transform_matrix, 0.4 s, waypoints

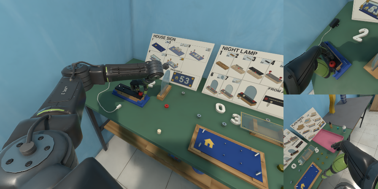R 323 -364 1106, 55 52 -65, 46 -84 -27, 96, tips 15 -12 123, 21 106 124, 4 106 125, -13 107 122, -28 104 102. L 500 393 848, 0 0 -100, -14 -99 0, 31, tips 15 -24 124, 23 -70 125, 6 -70 125, -10 -40 66, -21 -39 59. Base. Head 39 41. Camera 86 52 1306, 58 47 -66, 63 -78 0
right matrix: 0.690 0.465 0.554 0.323 0.151 -0.842 0.518 -0.364 0.708 -0.274 -0.651 1.106; gripper: 0.096; thumb: 0.015 -0.012 0.123; index: 0.021 0.106 0.124; middle: 0.004 0.106 0.125; ring: -0.013 0.107 0.122; little: -0.028 0.104 0.102
left matrix: 0.990 -0.139 -0.001 0.500 -0.139 -0.990 -0.004 0.393 0.000 0.004 -1.000 0.848; gripper: 0.031; thumb: 0.015 -0.024 0.124; index: 0.023 -0.070 0.125; middle: 0.006 -0.070 0.125; ring: -0.010 -0.040 0.066; little: -0.021 -0.039 0.059
base: 0.000 0.000 0.000
head: 0.678 0.721

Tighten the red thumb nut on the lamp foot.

right matrix: 0.690 0.465 0.555 0.323 0.151 -0.842 0.518 -0.363 0.708 -0.273 -0.651 1.107
left matrix: 0.990 -0.142 -0.006 0.500 -0.142 -0.990 -0.004 0.393 -0.005 0.004 -1.000 0.848; gripper: 0.014; thumb: 0.016 -0.031 0.123; index: 0.023 -0.066 0.125; middle: 0.006 -0.067 0.125; ring: -0.010 -0.040 0.064; little: -0.021 -0.039 0.058
